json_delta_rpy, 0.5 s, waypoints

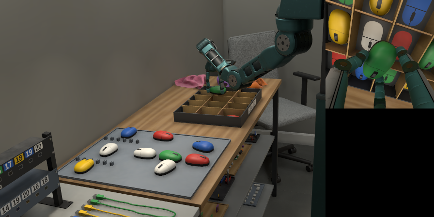R 590 -212 100, -2 -10 -99, -11 99 -10, 66, tips 0 -33 160, 38 22 164, -41 24 164. Base. Camera -640 1422 701, 67 -67 -32, -72 -69 -7

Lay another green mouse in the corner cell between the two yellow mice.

{"arm": {"position": {"x": -86.3, "y": -157.0, "z": -5.8}, "rotation": {"roll": 0.6, "pitch": 0.9, "yaw": 11.8}, "grip": 0.35, "thumb": {"thumb_x": 0.0, "thumb_y": 8.7, "thumb_z": -1.8}, "index": {"index_x": -6.0, "index_y": -2.0, "index_z": 0.0}, "middle": {"middle_x": 6.7, "middle_y": -3.4, "middle_z": 0.2}}, "base": {"forward": 0.1, "left": 0.0, "turn_left": 0.0}}
